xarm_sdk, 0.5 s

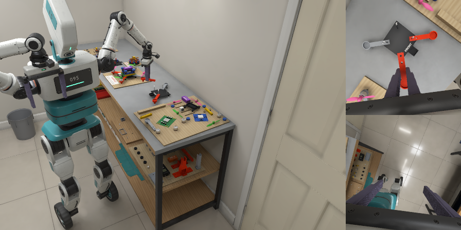R 318 -194 403, 0 0 -100, 0 -100 0, 128. L -57 641 120, 0 0 -100, 53 -85 0, 17. Base. Camera 1452 -514 1020, -61 58 -54, 67 74 3
right.set_servo_cartesian([318.0, -194.0, 403.4, -179.9, 0.0, 0.0])
right.set_gripper_position(850)
left.set_servo_cartesian([-57.3, 640.8, 120.1, 179.8, 0.0, 31.8])
left.set_gripper_position(111)
base.move(0.0, 0.0, 0.0)

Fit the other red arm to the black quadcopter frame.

right.set_servo_cartesian([318.1, -194.0, 403.4, -179.9, 0.0, 0.0])
left.set_servo_cartesian([-56.5, 642.2, 104.8, 180.1, -0.6, 31.8])
left.set_gripper_position(0)
